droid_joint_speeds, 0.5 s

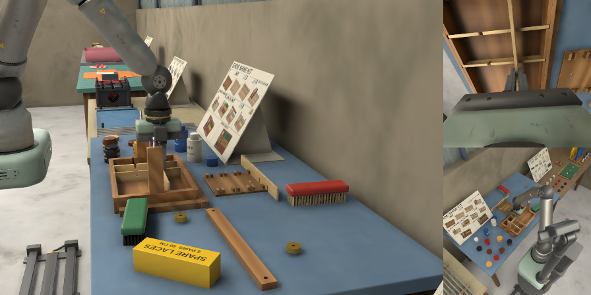R joints 54 33 35 120 -32 37 -86, 435 -181 57, 0 0 -100, 100 0 0, 4. Torso joints 518. Base. Camera 289 -1325 441, 25 93 -28, 96 -26 0

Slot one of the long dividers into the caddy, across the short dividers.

[-0.06, 0.07, -0.07, 0.00, -0.07, -0.07, 0.06, 1.00, 0.000, 0.000, 0.000, 0.000]
